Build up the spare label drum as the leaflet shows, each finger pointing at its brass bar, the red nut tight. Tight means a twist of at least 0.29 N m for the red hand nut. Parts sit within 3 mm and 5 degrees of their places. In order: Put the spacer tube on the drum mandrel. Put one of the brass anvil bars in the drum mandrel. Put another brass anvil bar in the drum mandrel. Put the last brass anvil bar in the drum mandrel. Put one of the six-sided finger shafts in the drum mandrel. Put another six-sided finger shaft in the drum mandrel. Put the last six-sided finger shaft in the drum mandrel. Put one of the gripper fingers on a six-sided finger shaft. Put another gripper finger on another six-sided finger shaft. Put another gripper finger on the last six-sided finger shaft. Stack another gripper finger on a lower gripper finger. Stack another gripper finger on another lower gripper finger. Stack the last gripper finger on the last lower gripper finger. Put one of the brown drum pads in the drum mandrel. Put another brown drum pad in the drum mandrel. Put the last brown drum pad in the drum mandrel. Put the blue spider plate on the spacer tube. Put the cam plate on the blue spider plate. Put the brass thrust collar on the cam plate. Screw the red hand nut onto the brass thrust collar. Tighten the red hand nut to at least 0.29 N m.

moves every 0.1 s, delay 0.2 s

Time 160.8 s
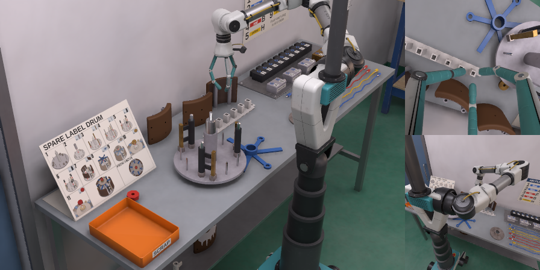C535 R524823792505599490434496425031t500478699i519511699m481511699e608728811

R454530526506480505500e463524493
R463530521505484504500
R476526513504490503500
R488521506
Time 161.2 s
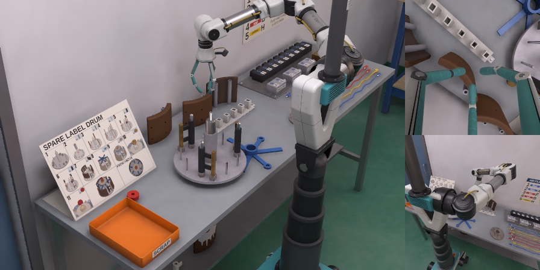C535 R508832801502600497453498412032t500477699i520512699m480511699e596733809

R497512502502498502500
R500506499
hold
R500499498500500500500
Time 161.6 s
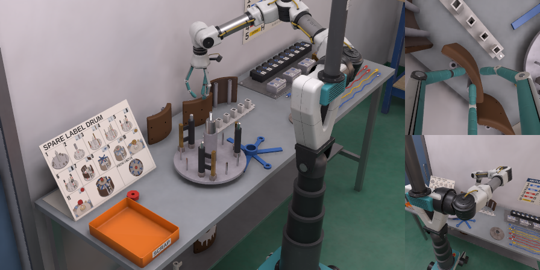C535 R503840804500600499459500409032t500477699i520512699m480511699e591739808

hold
hold
Rt500485500i502501500m487508500
Rt500477503m480511503
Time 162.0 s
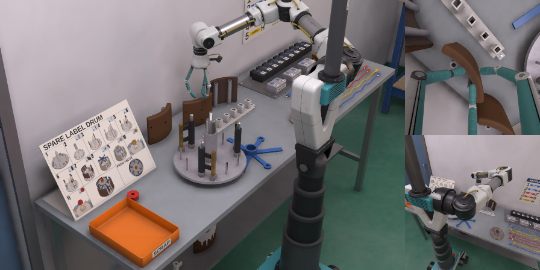C535 R503840804500600499459499409032t500477699i520512699m480511699e591739808

Rt500477502m480511502
Rt500477501m480512501
Rt500480499m483510499
Rt500482498m484510498
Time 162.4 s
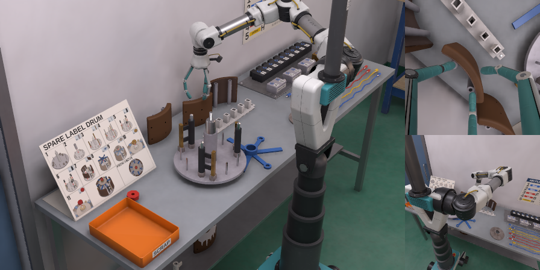C535 R503840804500600499459499409071t500449702i521513699m457525702e591739808

Rm490506498
hold
hold
hold
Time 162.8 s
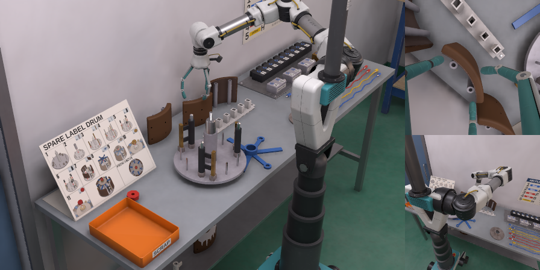C535 R503840804500600499459499409096t500431700i521513699m440535700e591739808

hold
R501499499
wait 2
R501503498t500504500i496498500m504498500
R502508497
R502513497t500504500i496498500m504497500
R501516497t500504500i496497500m504497500
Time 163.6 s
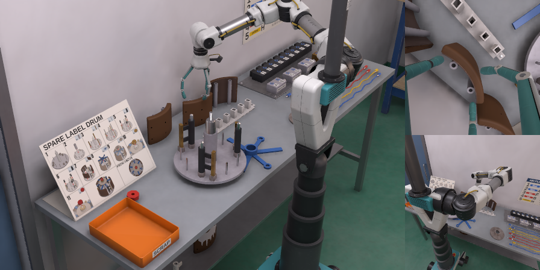C535 R504841804500600499459500409089t500434700i519511699m443533700e591740808

R500516498t500504500i496497500m504497500
R500516498t500504500i496498500m504498500e498507500
R501514497t500505500i496498500m504498500
R503512496t500505500i496498500m504498500
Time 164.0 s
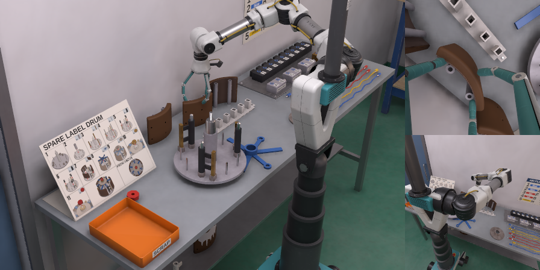C535 R504846804500600499459499409080t500438700i514508699m447530700e591742808

R502508496t500505500i496498500m500499500
Rt500505500i496498500m499500500
Rt500499500i496498500
Rt500499500i496497500
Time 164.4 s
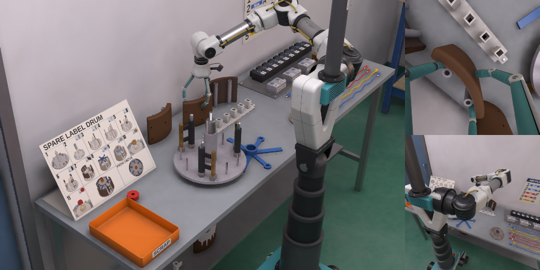C535 R504850803500600499459500409071t500444700i509506699m449529699e590744808

Rt500503500i497498499m504498500
Rt500512499i489494495m514493500
Rt500519498i481489490m523488498
Rt500520498i478487489m525486498
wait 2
